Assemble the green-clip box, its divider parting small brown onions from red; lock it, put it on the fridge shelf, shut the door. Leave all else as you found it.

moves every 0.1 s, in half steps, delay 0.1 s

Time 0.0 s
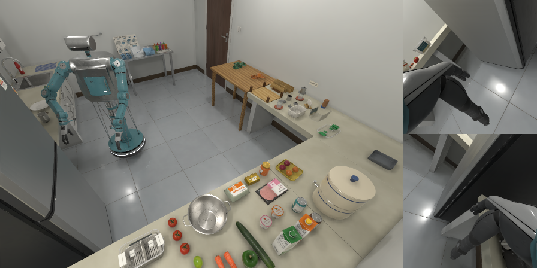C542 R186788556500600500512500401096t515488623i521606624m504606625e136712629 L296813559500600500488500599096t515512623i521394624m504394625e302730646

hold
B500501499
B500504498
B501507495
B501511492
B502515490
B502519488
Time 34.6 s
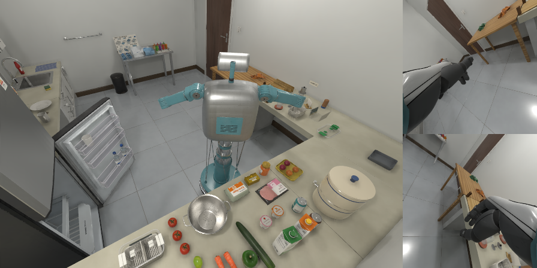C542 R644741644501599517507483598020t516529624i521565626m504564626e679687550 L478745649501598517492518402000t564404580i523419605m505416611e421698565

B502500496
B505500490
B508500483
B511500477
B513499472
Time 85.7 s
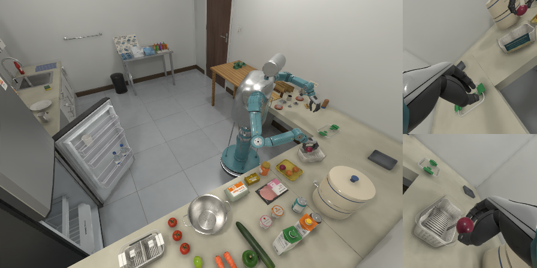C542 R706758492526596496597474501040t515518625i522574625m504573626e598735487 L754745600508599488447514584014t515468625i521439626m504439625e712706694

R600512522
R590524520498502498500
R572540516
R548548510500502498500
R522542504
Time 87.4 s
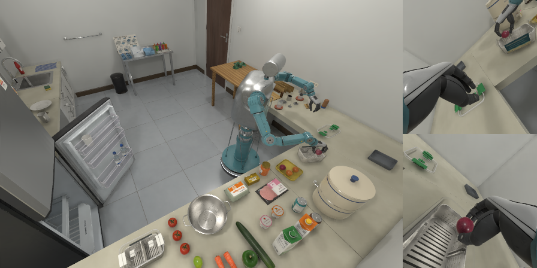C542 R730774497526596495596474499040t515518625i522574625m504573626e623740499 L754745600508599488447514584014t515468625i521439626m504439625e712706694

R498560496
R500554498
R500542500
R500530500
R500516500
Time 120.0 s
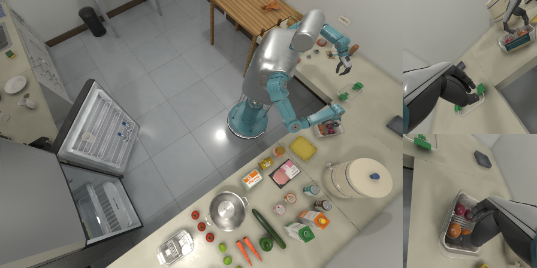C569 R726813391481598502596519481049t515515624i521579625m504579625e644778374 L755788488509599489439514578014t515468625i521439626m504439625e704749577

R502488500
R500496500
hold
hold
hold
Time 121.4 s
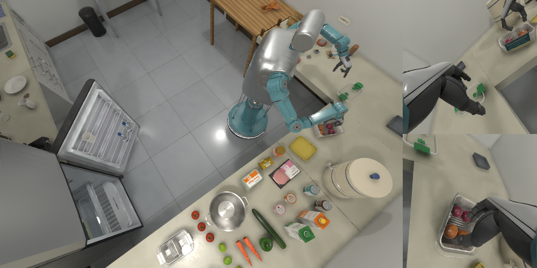C569 R726809391480598502596520481049t515515624i521579625m504579625e645776374 L755788488509599489439514578057t515501625i517402626m506458587e704749577

Lt500504499m500499494
Li500499500
hold
hold
hold
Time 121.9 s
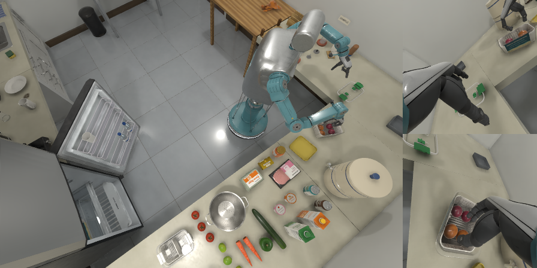C569 R726809391480598502596520481049t515515624i521579625m504579625e645776374 L755788488509599489439514578073t515512623i515394624m506456574e704749577

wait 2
Le497522494
Le491544487
Le490552483
Le488554481
Le487556474
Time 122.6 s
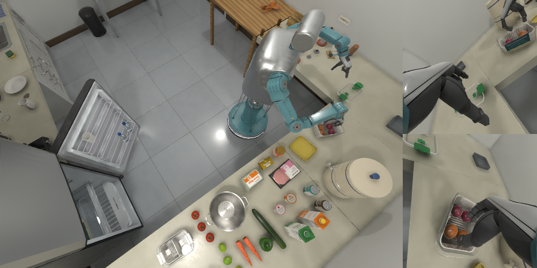C569 R726809391480598502596520481049t515515624i521579625m504579625e645776374 L755788488509599489439514578073t515512623i515394624m506456574e703756576

Le485558468
Le486560462
R500500502 Le487562456
Le487556454
Le491534469
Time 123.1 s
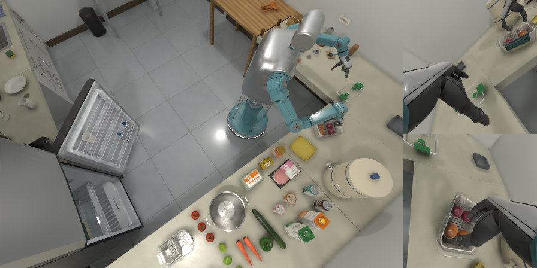C569 R726809391480598502596520481049t515515624i521579625m504579625e645777374 L755788488509599489439514578073t515512623i515394624m506456574e699772567

hold
hold
L506504517500496500500t500495501i500501500
L512508535500490500500t500488502i500506502
R500500500 L524514561500482500500t500483502i500511502
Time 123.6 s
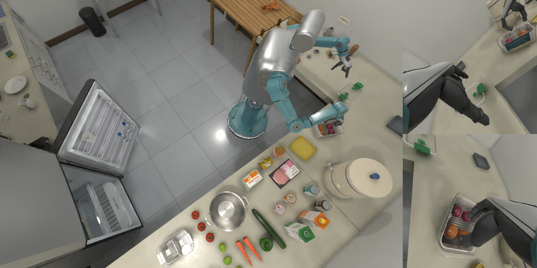C569 R726809391480598502596520481049t515515624i521579625m504579625e645777374 L756788489509599489438514577071t515512623i515395624m506456574e697776564

L534516580500474500500t500486500i500516501
L538520595500470500500t500489500
L540522601502470500500t500490499i500509499e466494537
L539522603502468500500t500487500i500510500
L541522603500468500500t500486500i500513500
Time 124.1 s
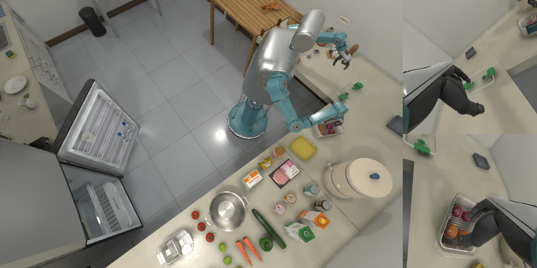C569 R726809391480598502596520481049t515515624i521579625m504579625e645776374 L764793511511599491422514562043t515492624i515412625m506456574e690774574

L541524605500468500500t500489500i500513500
L541524603500468500500t500491500i500512500
L541522603502468500500t500492500i500512500
L541522603502468500500t500502500i500502500
L541522603500468498500t501490497i501512497m500500498
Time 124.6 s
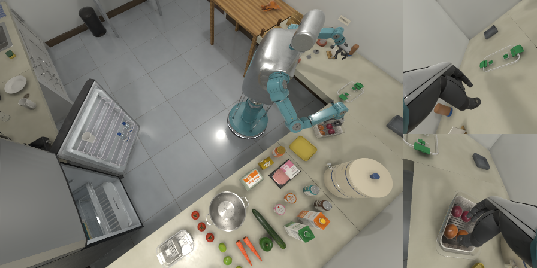C569 R726809391480598502596520481049t515515624i521579625m504579625e645776374 L775799538513599494408514537017t515475624i515430625m506456574e684773580

L540522601500468498500t500499500i500502500m500500499
L540522601502468500500t500497500i499503500m500500501
L541522603502468500500t500500501m500500501
L541522603502468500500t501489498i502511497m500500499
L542524601502470500500t503473490i505526489m500500497
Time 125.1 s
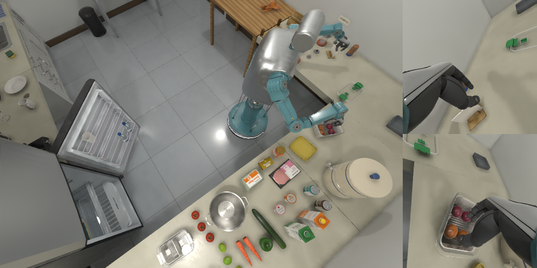C569 R726809391480598502596520481049t515515624i521579625m504579625e645776374 L786805565514599498401514509011t515472624i515436625m506457574e686771580

L538528593500472498500t500498500i500502500m500500501
L534534580500474498500t499509503i497489504m500500502
L521536550502484498500i497487504m500500502
L510534519i498493502
L504522502502498500500
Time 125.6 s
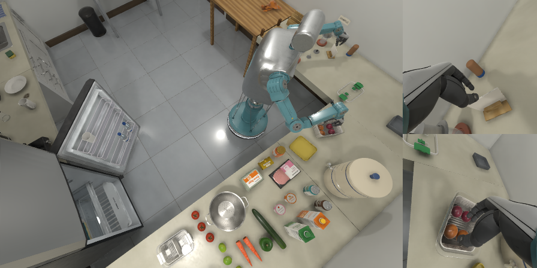C569 R726809391480598502596520481049t515515624i521579625m504579625e645776374 L795813588514599501402514486007t515468624i516438625m506456574e693769576

L502510500
hold
hold
hold
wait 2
L494516495
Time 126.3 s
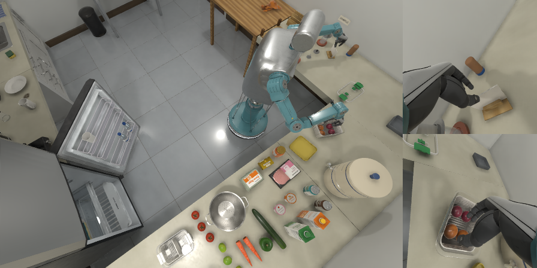C569 R726809391480598502596520481049t515515624i521579625m504579625e645776374 L795816588514599502402514485010t515471625i515436626m506456574e694770575

L493530493500502500500
L494536495
L498532498
L500520498
L500508500
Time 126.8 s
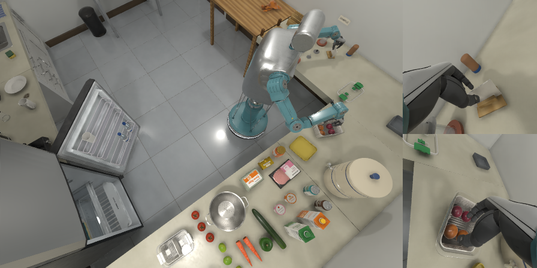C569 R726809391480598502596520481049t515515624i521579625m504579625e645776374 L794822587513599502402514486010t515471625i515436626m506456574e693772573

hold
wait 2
Lt500493500i501507500
hold
Lt500493500i501507500
Lt500494499i501507499
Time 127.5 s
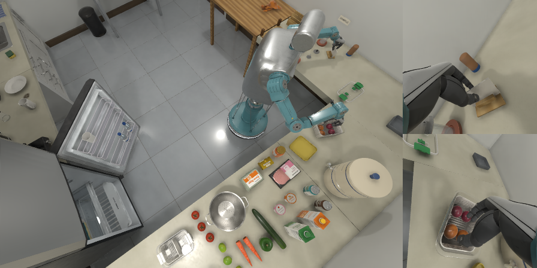C569 R726809391480598502596520481049t515515624i521579625m504579625e645776374 L794823587514599502402514486004t515467625i516440626m506456574e693772573

Lt500494500i501507500
hold
L500494500t500500499i500502500
L500486500t500495498i500506498m500500499
L500474500t501490496i502510496m500500497
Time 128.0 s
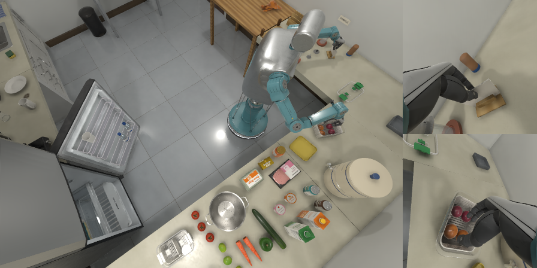C569 R726809391480598502596520481049t515515624i521579625m504579625e645776374 L794823587514599502402514486000t515461625i517446626m506456574e693772573

L500466500t501487495i502513494
L500456500i502511495m500500497
L500442500t501487495i502512495m500500497
L500432500m500500497
L500426500m500500497
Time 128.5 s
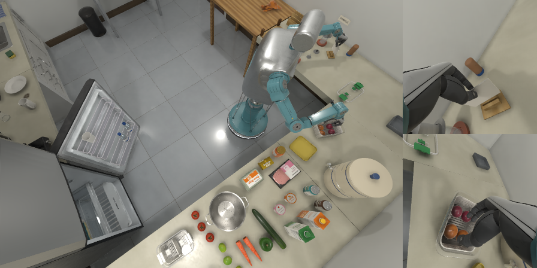C569 R726809391480598502596520481049t515515624i521579625m504579625e645776374 L794813587514599502402514486000t515460624i517448625m506456571e692770576

L500436500t502488496i502513495m500500497
L500454500
L500474500m500500497
hold
Lt502487496m500500497
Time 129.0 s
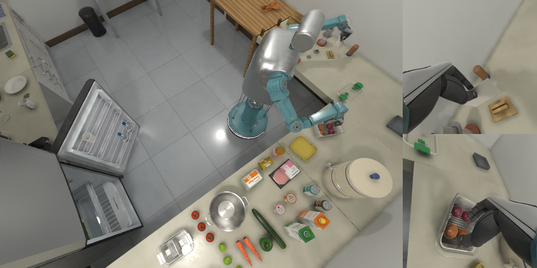C569 R726809391480598502596520481049t515515624i521579625m504579625e645776374 L794799587514599503402514486000t515460624i517448625m506456566e693765580

L500500500
hold
Lm500499499 B500499500
B500492502
B499481504
B499467506
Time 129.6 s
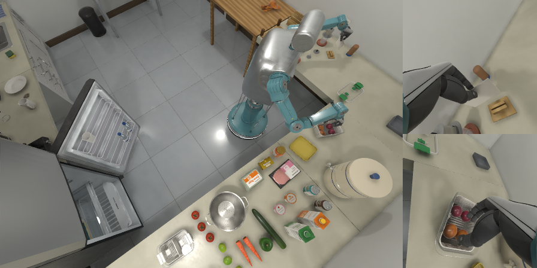C569 R726809390480598502596520482049t515515624i521579625m504579625e645776373 L793799586513599502402514485000t515460624i516448625m506455563e692765579

R498500496500500500500 B498455508
B498447510
B498441512
B498439512
B498440512
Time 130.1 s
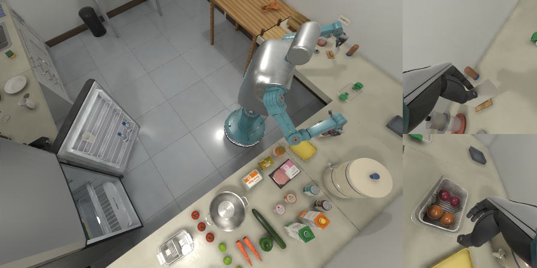C569 R718809368480598501597520485049t515515624i521579625m504579625e638776351 L778799567513599503403514482000t515460624i516448625m506455563e679765558

B498445511
B498452509
B498462507
B499475505
B500488503
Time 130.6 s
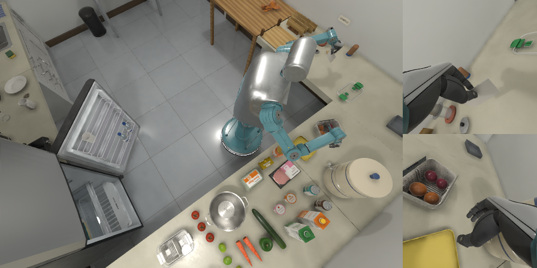C569 R711809347480598500597520489049t515515624i521579625m504579625e632776326 L764798548514599504403514478000t515460624i516448625m506455563e664765535

R502500504
hold
hold
hold
hold
